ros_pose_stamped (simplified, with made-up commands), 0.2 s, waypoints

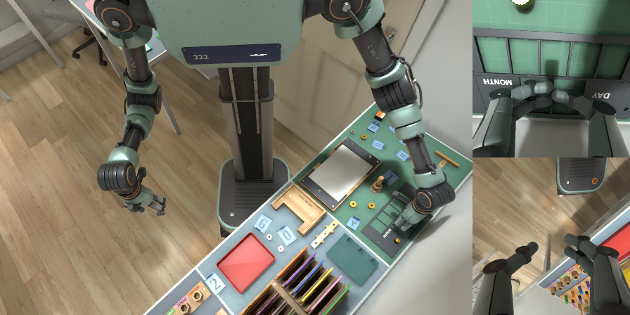R 381 -280 202, 0 0 -100, 0 100 0, 41, tips 0 -30 145, 12 28 147, -12 28 147. L 337 547 0, 0 0 -100, -71 71 0, 0, tips 0 9 129, 12 -6 130, -12 -6 130. Base. Camera 685 90 1069, -49 -11 -87, -5 99 -10
right_pose: {position: {x: 0.3810, y: -0.2800, z: 0.2023}, orientation: {x: 0.000, y: -1.000, z: 0.001, w: 0.001}}
right_gripper: {position: 0.0407}
right_thumb: {thumb_x: 0.0000, thumb_y: -0.0295, thumb_z: 0.1455}
right_index: {index_x: 0.0115, index_y: 0.0283, index_z: 0.1466}
right_middle: {middle_x: -0.0115, middle_y: 0.0283, middle_z: 0.1466}
left_pose: {position: {x: 0.3373, y: 0.5466, z: 0.0004}, orientation: {x: -0.384, y: 0.924, z: -0.001, w: 0.002}}
left_gripper: {position: 0.0000}
left_thumb: {thumb_x: 0.0000, thumb_y: 0.0091, thumb_z: 0.1292}
left_index: {index_x: 0.0115, index_y: -0.0056, index_z: 0.1304}
left_middle: {middle_x: -0.0115, middle_y: -0.0056, middle_z: 0.1305}
base: {forward: 0.0000, left: 0.0000, turn_left: 0.000}

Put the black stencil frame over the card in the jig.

right_pose: {position: {x: 0.3809, y: -0.2797, z: 0.2024}, orientation: {x: 0.000, y: -1.000, z: 0.000, w: 0.001}}
right_gripper: {position: 0.0415}
right_index: {index_x: 0.0115, index_y: 0.0285, index_z: 0.1470}
right_middle: {middle_x: -0.0115, middle_y: 0.0285, middle_z: 0.1470}
left_pose: {position: {x: 0.3373, y: 0.5475, z: 0.0081}, orientation: {x: -0.384, y: 0.924, z: -0.001, w: 0.002}}
left_thumb: {thumb_x: 0.0000, thumb_y: 0.0058, thumb_z: 0.1273}
left_index: {index_x: 0.0115, index_y: -0.0030, index_z: 0.1292}
left_middle: {middle_x: -0.0115, middle_y: -0.0030, middle_z: 0.1293}
base: {forward: 0.0000, left: -0.0001, turn_left: 0.000}
